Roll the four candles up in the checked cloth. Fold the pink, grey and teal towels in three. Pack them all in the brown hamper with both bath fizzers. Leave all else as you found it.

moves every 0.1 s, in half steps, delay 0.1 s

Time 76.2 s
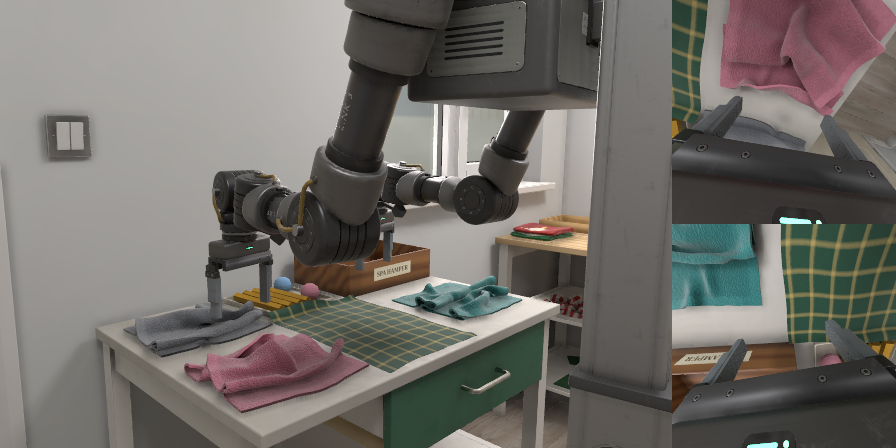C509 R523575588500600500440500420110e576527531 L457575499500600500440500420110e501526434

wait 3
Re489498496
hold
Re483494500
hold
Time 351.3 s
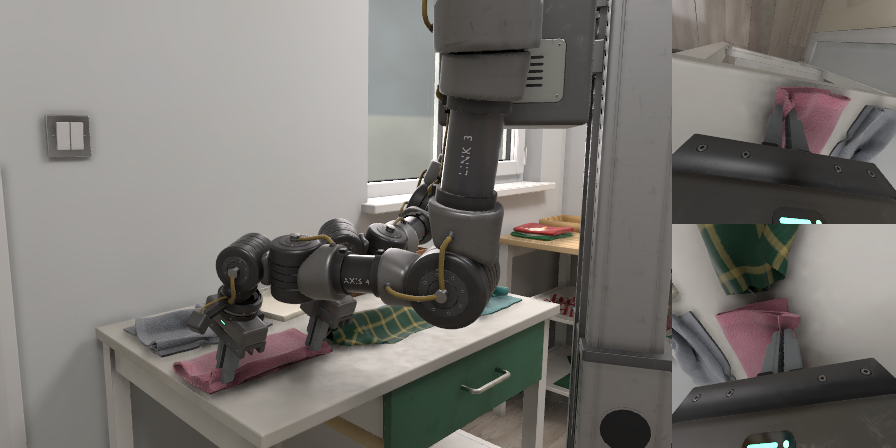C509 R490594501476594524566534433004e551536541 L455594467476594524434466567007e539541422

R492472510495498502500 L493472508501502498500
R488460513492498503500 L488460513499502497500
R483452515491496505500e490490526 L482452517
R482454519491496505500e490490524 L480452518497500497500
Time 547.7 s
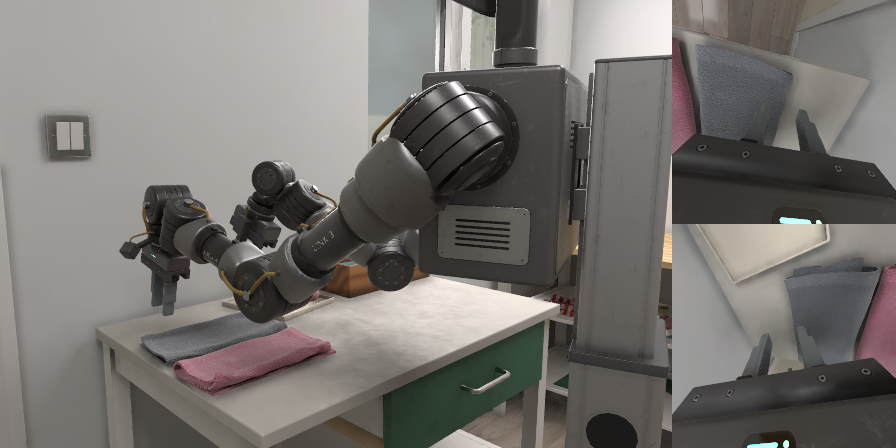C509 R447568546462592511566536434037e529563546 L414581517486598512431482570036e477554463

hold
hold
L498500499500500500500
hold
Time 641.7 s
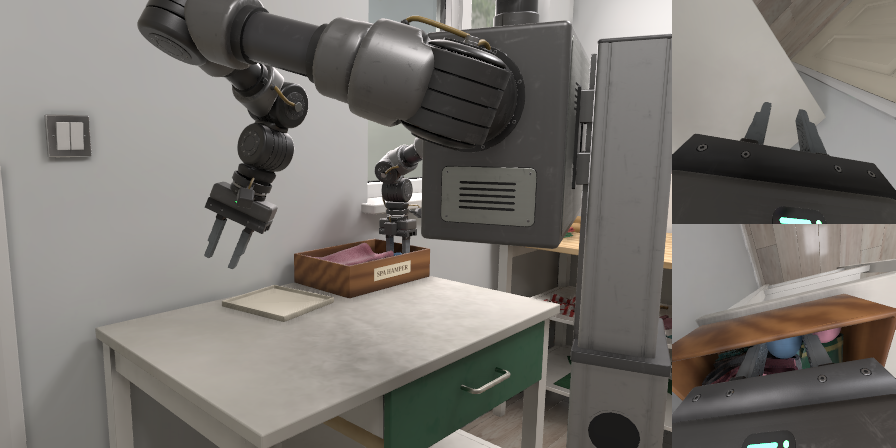C509 R546591667503600497570496429047e572496619 L449551493460591505409460512036e452456446

R504510495
R504510495500500500497
R503510497
R503508497
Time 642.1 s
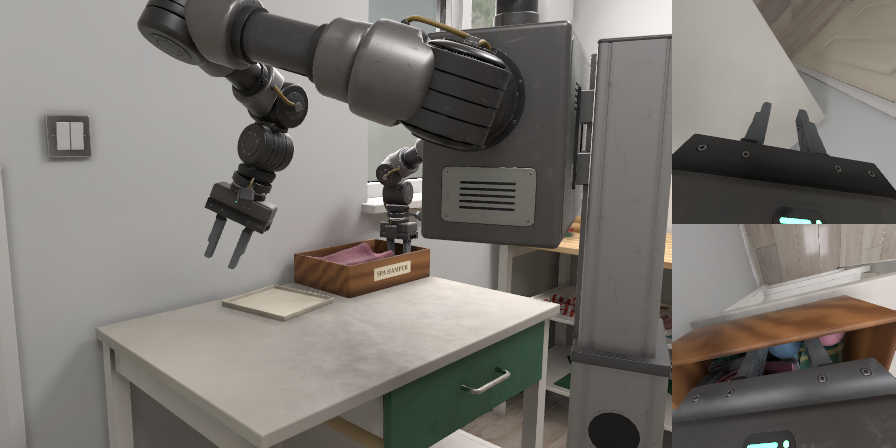C509 R546593667503600497570496429047e572497619 L449551493460591505409460512036e452456446

R503506499
hold
R500500500
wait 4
R500500500500500500505
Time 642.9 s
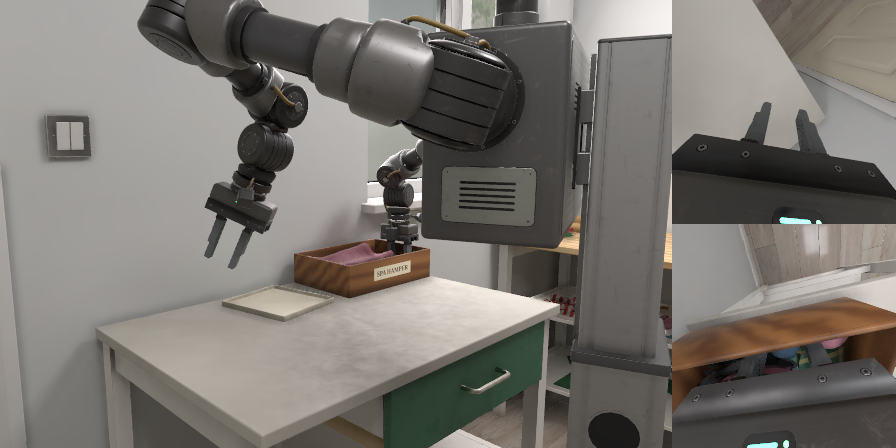C509 R547594666503600497570496429047e573498619 L449551493460591505409460512036e452456446

hold
hold
hold
hold
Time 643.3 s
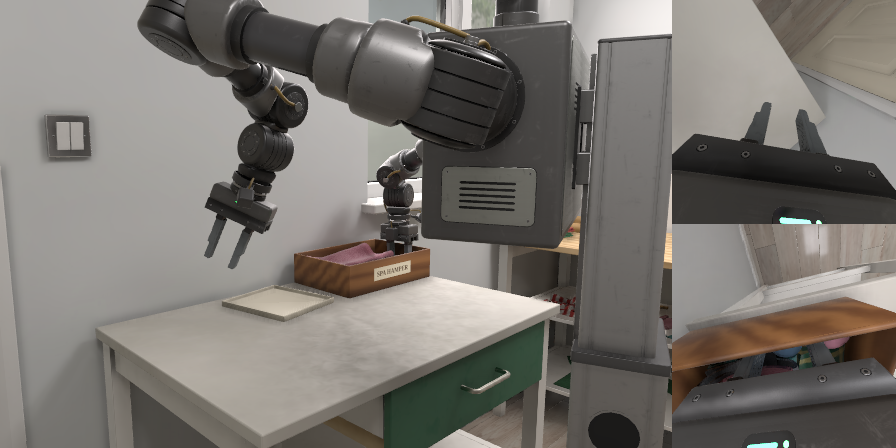C509 R547595666503600497570496429052e573498619 L449551493460591505409460512036e452456446

hold
R500494500
R500490500
R500484500
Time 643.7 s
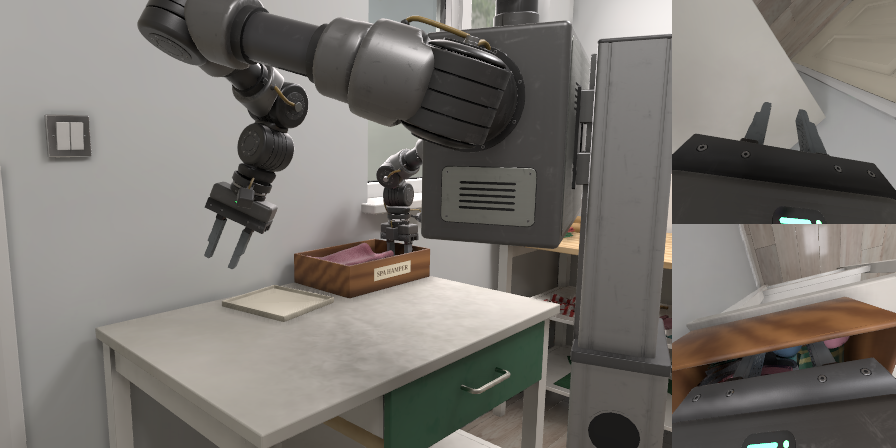C509 R547594667503600497570496429052e573497619 L449551493460591505409460512036e452456446

R500478500
R500472500e510472502
R500468500
R500466500
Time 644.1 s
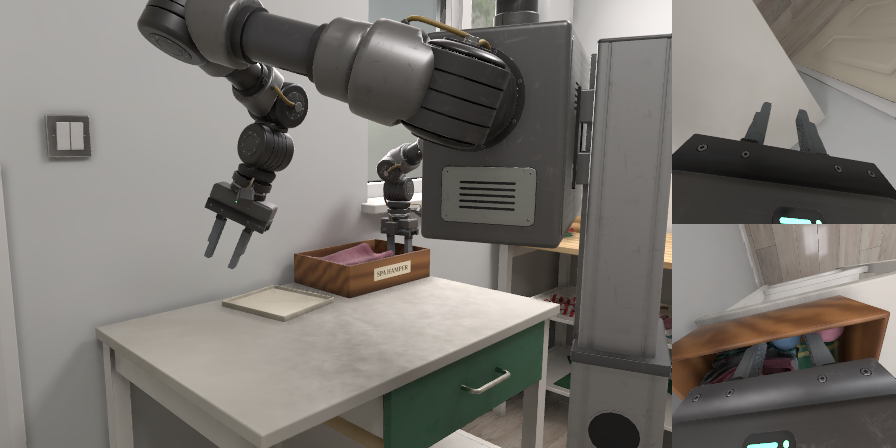C509 R547589667503600497571496429052e574494620 L449551493460591505409460512036e451456446

R501464498
R500460500502500501500
R501458498
R501452496501500503500
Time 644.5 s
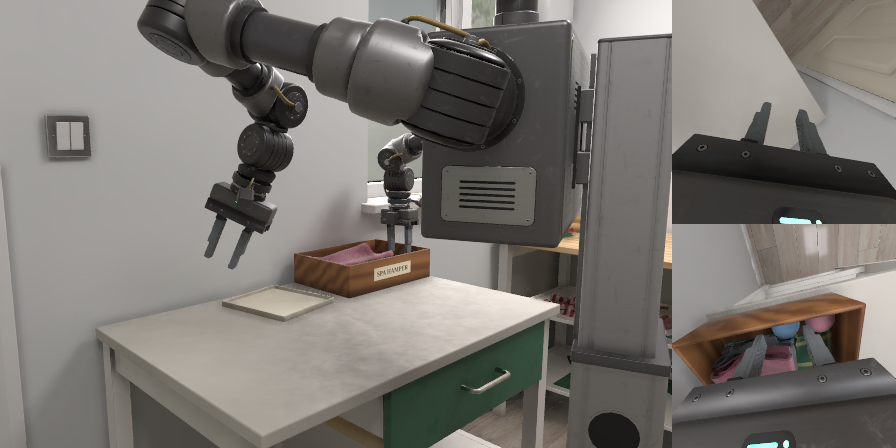C509 R547582667502600498571497429052e577489621 L449551493460592505409460512036e451456446

R502448494503500503500
R502454494503500503500
R502466494
R501482496
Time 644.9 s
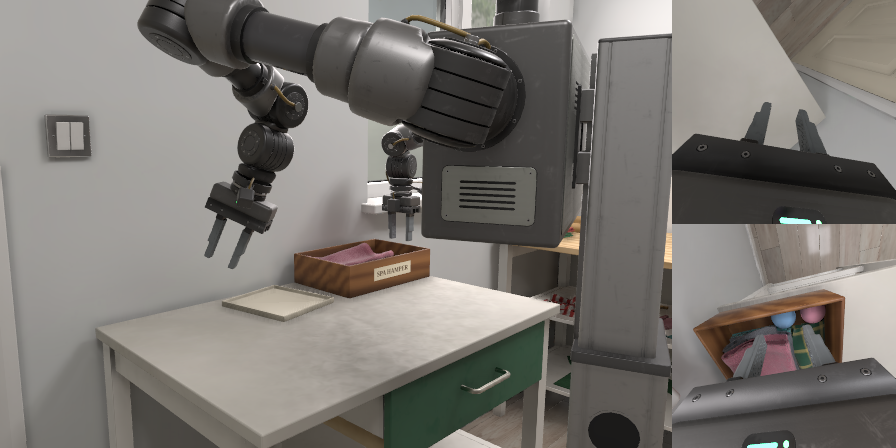C509 R547572666500600500571500429052e584482622 L449551493460591505409460512036e451456446

R498494499500500500500
hold
R500500500
hold
R506496491502500501540 L500500500500500500540
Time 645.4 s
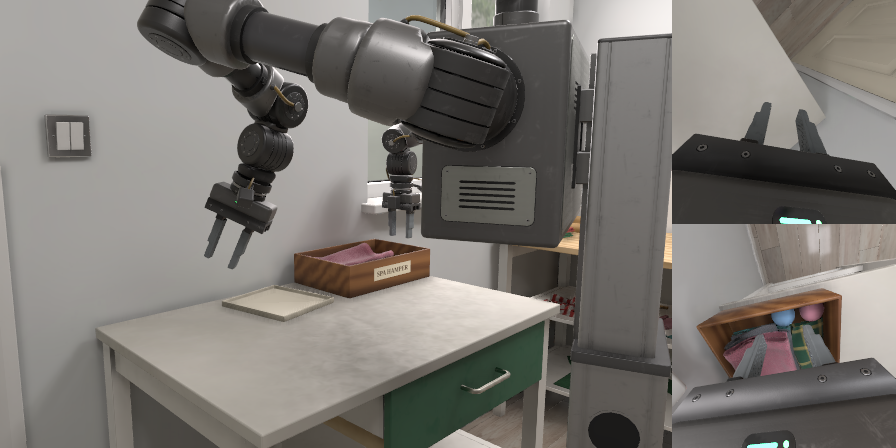C509 R547571666500600500570500429052e585481622 L449551493460592505409460512036e451456446

R512490481502500501540 L500500500500500500540
R519482463501500503540 L501500498500500500540
R524474447503500503540 L503498499500500500540
R526474435503500503527 L501498498500500500540
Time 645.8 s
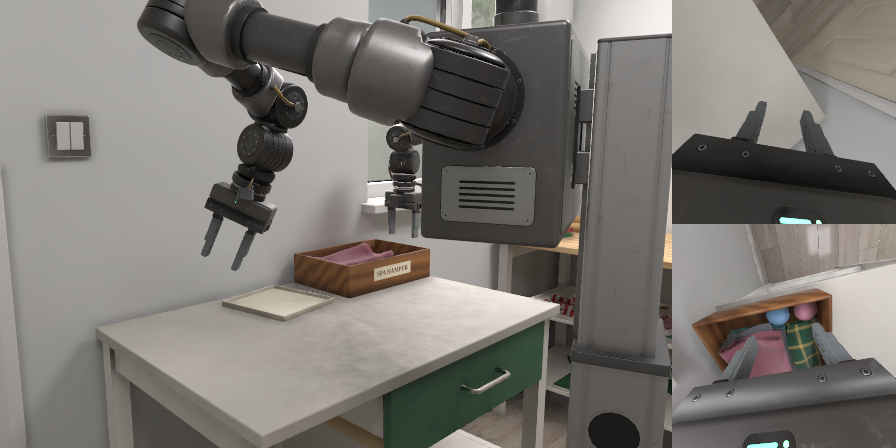C509 R549569662499600501570501429083e592480622 L449551493460592505409460512056e451456446

R522474429 L500498500500500500540
R515478426501502503500
R507480425501502503500
R504482422501504503500
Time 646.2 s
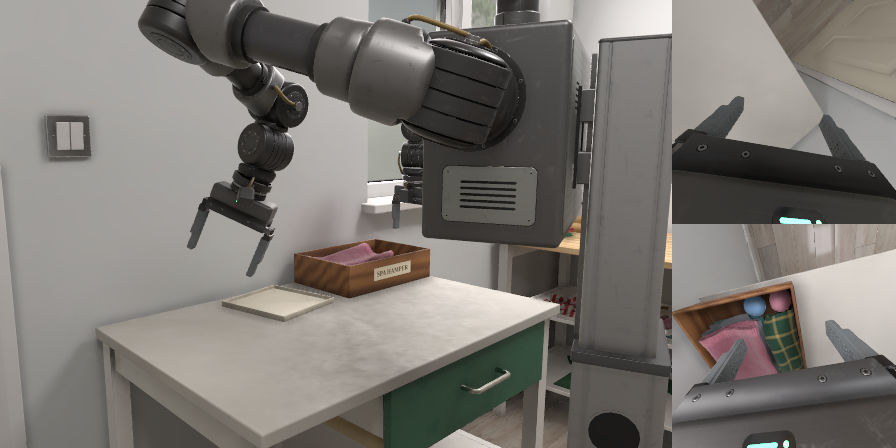C509 R554564648497600503570504429110e608480621 L449551493460592505409460512110e452456446

R499482418499506502500 L501500498
R492482413499508502500
R485484408499510502500
R481486404499514502500e487490501
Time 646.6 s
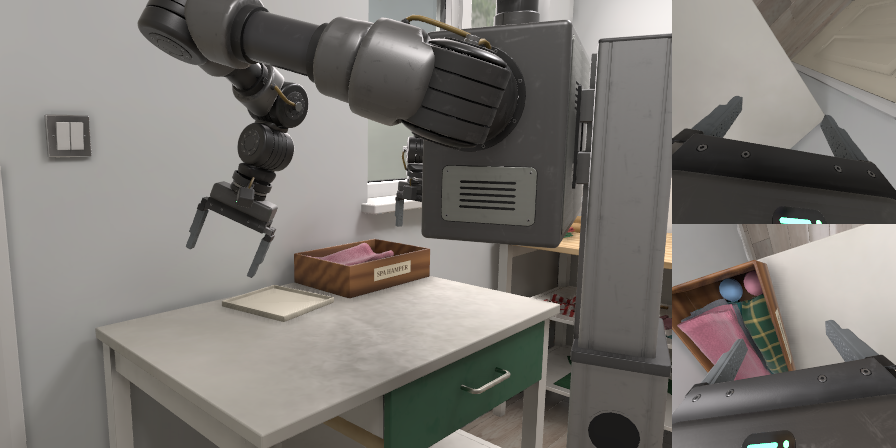C509 R553560631495600505567507426110e614481619 L449551493460592505409460512110e451456446

R476488400499516502500e474480505
R469490395499518502500e456470508
R464490393499518502500e432468509 L500500500
R464492401499518502500e420462506
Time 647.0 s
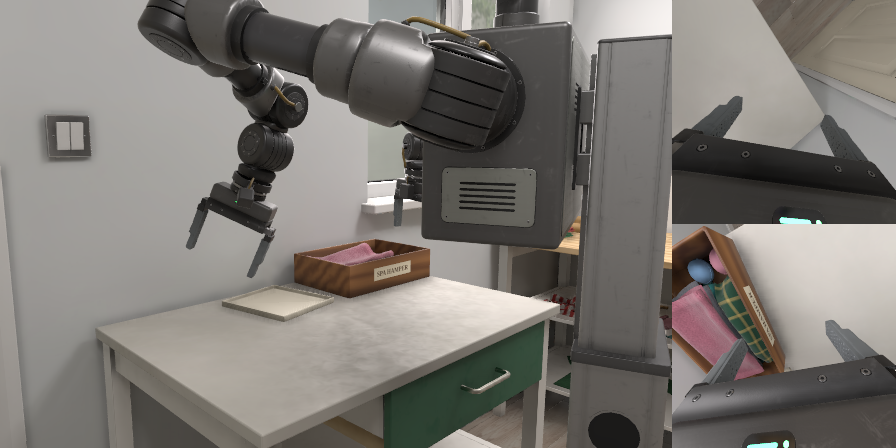C509 R549557611494600506558509419110e610477620 L449551493460592505409460512110e452457446

R468496420497514501500e424458502
R478500448497510501500e443468496
R490500477e475488498
hold
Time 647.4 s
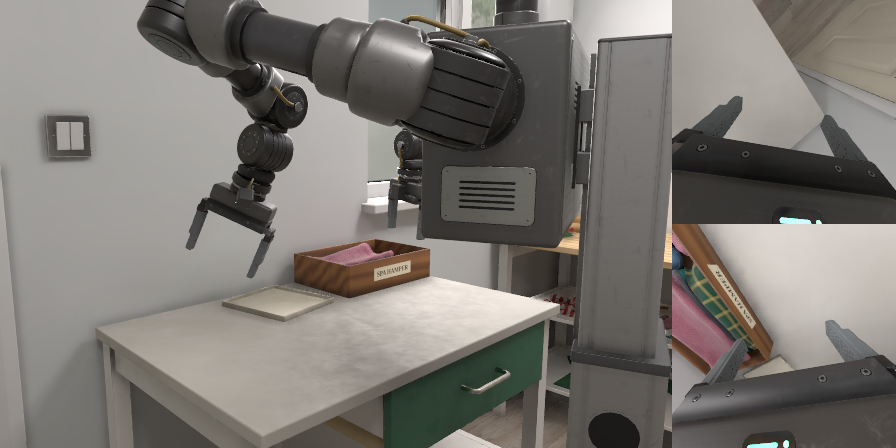C509 R542556595494600507550510414110e595470621 L449551493460592505409460512110e452456446

hold
hold
R498500499
hold
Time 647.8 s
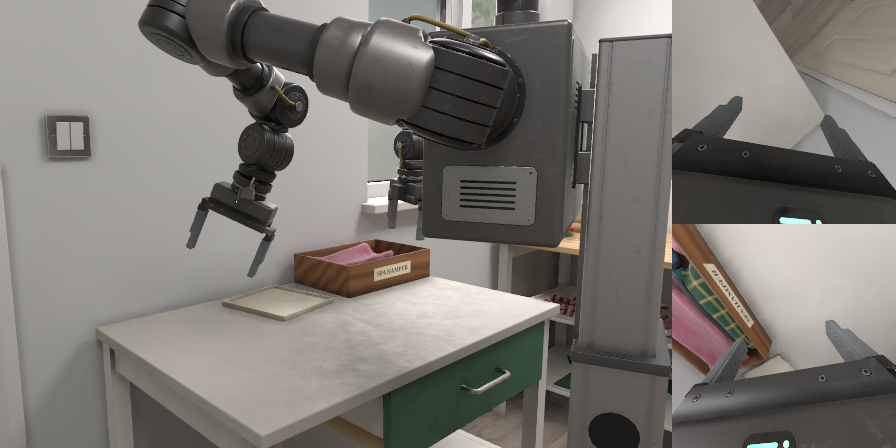C509 R542556594493600507549509414110e595470621 L449551494460592505409460512110e451456446

R498500499 L499500497
R496500499
hold
hold
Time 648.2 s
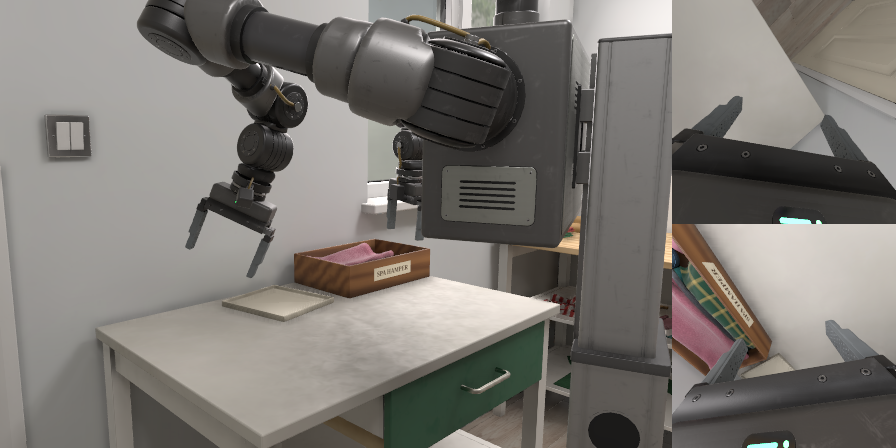C509 R542556594493600507549509414110e594470621 L449551493460592505409460512110e451456446

hold
hold
hold
hold
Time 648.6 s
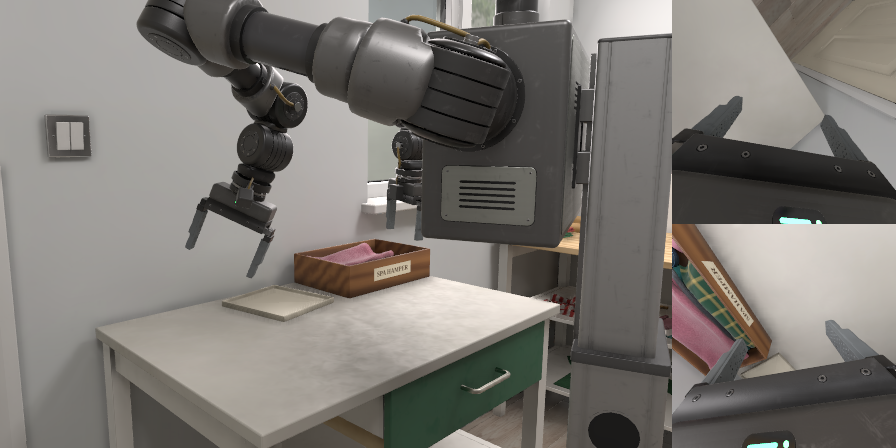C509 R542556594493600507549509414110e594470621 L449551493460592505409460512110e451456446

hold
hold
hold
hold
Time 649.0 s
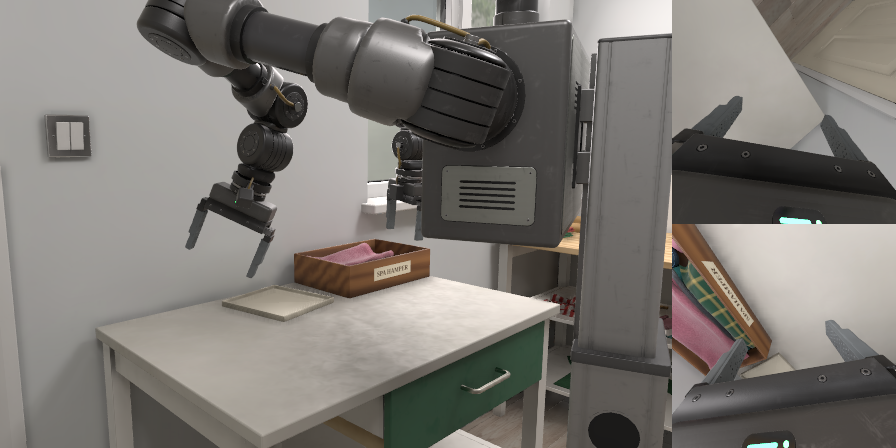C509 R542556594493600507549509414110e594470621 L449551493460592505409460512110e451456446

done
